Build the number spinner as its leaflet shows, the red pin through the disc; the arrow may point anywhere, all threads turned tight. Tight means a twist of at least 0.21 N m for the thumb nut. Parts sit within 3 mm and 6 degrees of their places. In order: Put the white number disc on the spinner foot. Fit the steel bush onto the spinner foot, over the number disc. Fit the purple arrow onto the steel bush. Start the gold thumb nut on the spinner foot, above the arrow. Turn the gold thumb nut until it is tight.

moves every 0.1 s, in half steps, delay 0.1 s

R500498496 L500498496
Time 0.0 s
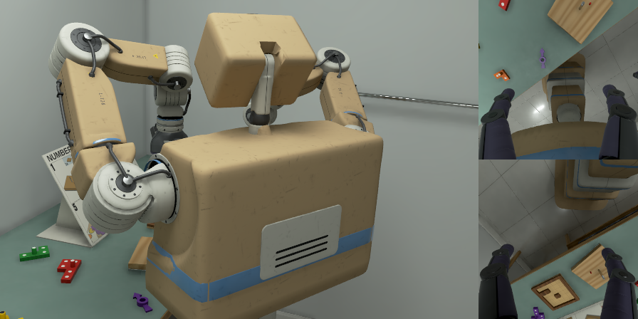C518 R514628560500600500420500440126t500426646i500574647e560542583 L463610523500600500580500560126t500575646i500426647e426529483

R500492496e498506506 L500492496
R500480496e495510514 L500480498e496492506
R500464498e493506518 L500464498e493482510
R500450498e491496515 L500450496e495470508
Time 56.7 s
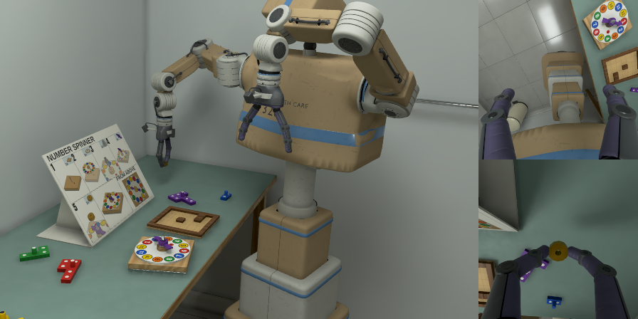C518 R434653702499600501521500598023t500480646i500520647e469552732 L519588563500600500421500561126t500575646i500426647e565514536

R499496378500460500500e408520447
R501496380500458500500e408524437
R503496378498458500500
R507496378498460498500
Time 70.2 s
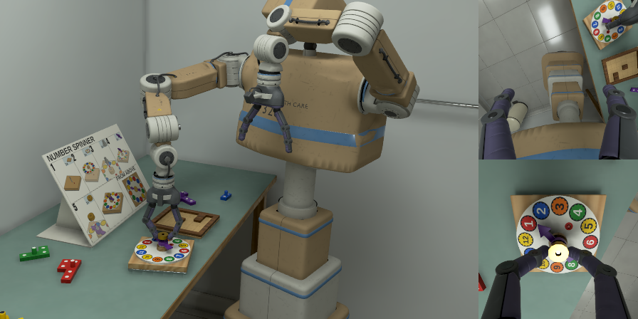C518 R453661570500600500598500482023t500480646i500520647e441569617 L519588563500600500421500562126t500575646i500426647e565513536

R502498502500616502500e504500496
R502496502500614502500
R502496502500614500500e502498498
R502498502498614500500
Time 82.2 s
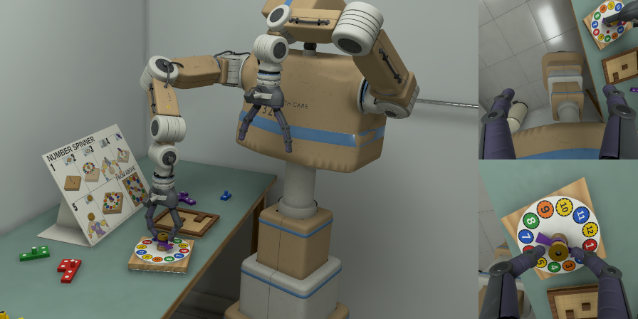C518 R453661570499600500408499540037t500473646i500526646e444557612 L519588563500600500421500561126t500575646i500426647e565513536

R502496502500394500500
R502496502500432500500
R502496500500474500500
hold
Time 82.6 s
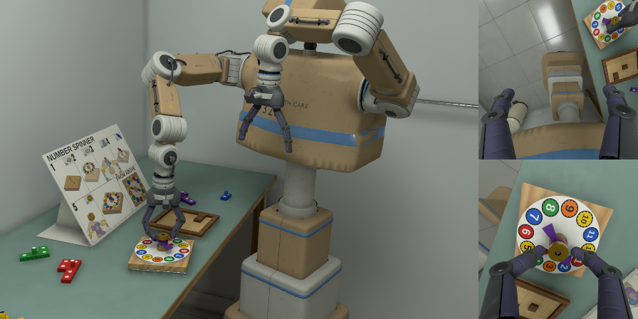C518 R453661570499600500402499481037t500473646i500526646e446553610 L519588563500600500421500562126t500575646i500426647e565513536

hold
Rt500504500i500495500
hold
R502498502500502500500t500504500
Rt500504500i500495500
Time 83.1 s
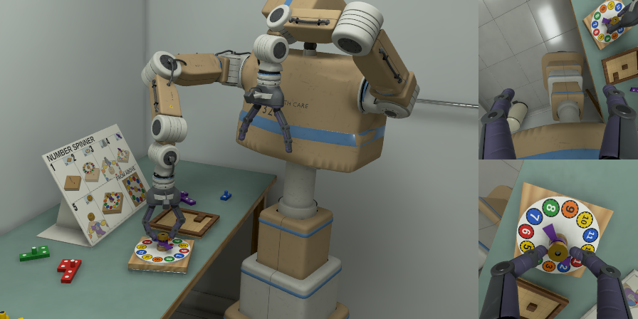C518 R453661570500600500402500481031t500476646i500523646e446553610 L519588563500600500421500562126t500575646i500426647e565513536

R502496502500508500500t500504500i500495500
R504496502500518500500t500504500
R504498502500552500500t500505499i500493498
R502498502500586500500t500514495i500479491
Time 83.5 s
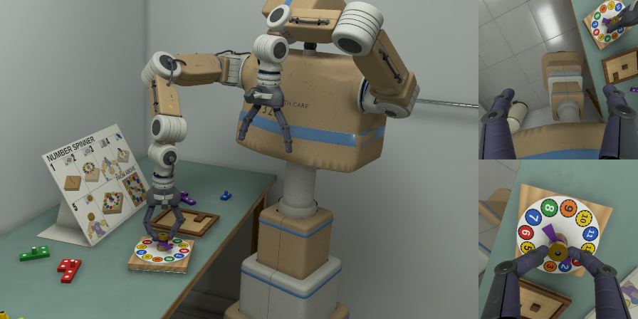C518 R453661570500600500401500487025t500479646i500520647e446554610 L519588563500600500421500562126t500575646i500426647e565513536

R502498502500602502500t500522489i500466482
R502498502500606502500t500524488i500464480
R502496500500606502500t500525488i500464480
R502496502500606500500t500524489
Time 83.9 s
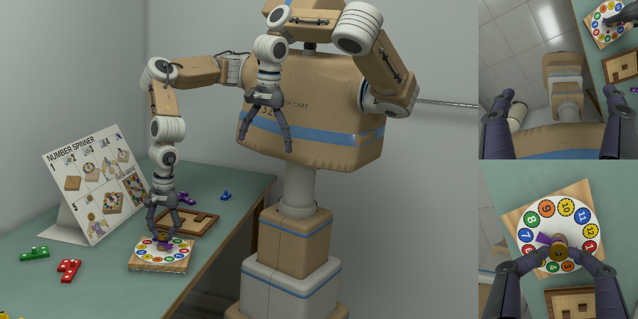C518 R453662570500600500410499544021t500481645i500519646e444558612 L519588563500600500421500561126t500575646i500426647e565513536

R502496502498608500500
R502496502498608502500
R504496502500606502500
R504496500500606500500
